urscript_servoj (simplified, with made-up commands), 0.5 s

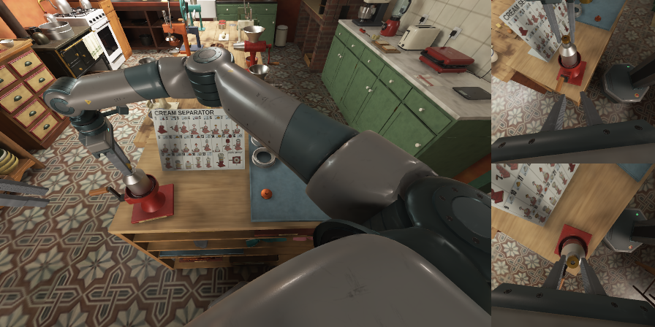R joints 92 -2 -99 65 -84 83 -19, 668 100 1106, 0 0 -100, -100 9 0, 37. L joints 101 56 -113 88 -55 61 114, 649 316 1131, 4 -50 -86, -100 -8 0, 36. Torso joints 882. Base. Head -32 50. Camera 123 -37 1602, 54 -34 -77, -53 -85 0
right: servoj([1.6066, -0.0302, -1.7249, 1.1336, -1.4744, 1.4462, -0.3264])
right: rq_move(181)
left: servoj([1.7626, 0.9787, -1.9743, 1.5358, -0.9643, 1.0660, 1.9933])
left: rq_move(184)
set_torso([0.882])
set_base([0.000, 0.000, 0.0000])
set_head([-0.5544, 0.8806])

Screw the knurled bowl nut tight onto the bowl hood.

right: servoj([1.5890, -0.0273, -1.6931, 1.1378, -1.5089, 1.4681, -1.6295])
set_base([0.000, 0.000, 0.0001])
set_head([-0.5527, 0.8801])
